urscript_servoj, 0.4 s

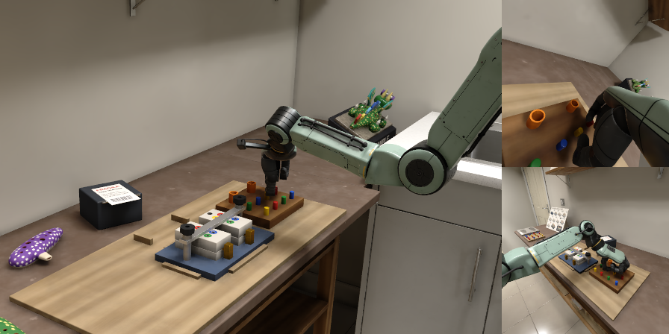R joints -17 19 81 -36 -77 58, 691 69 862, 7 -6 -100, 75 -65 9, 16, tips 22 31 128, 23 81 130, 8 52 89, -13 48 79. Torso joints 713. Base. Camera -459 1140 1477, 71 -62 -33, -64 -76 5
servoj([-0.2935, 0.3362, 1.4125, -0.6215, -1.3464, 1.0204])
rq_move(218)
set_thumb([0.022, 0.031, 0.128])
set_index([0.023, 0.081, 0.130])
set_middle([0.008, 0.052, 0.089])
set_ring([-0.013, 0.048, 0.079])
set_torso([0.713])
set_base([0.000, 0.000, 0.0000])

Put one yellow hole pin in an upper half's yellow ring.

servoj([-0.2924, 0.3336, 1.4065, -0.6207, -1.3340, 1.0221])
rq_move(220)
set_thumb([0.022, 0.033, 0.128])
set_index([0.023, 0.080, 0.130])
set_base([0.000, 0.000, -0.0002])
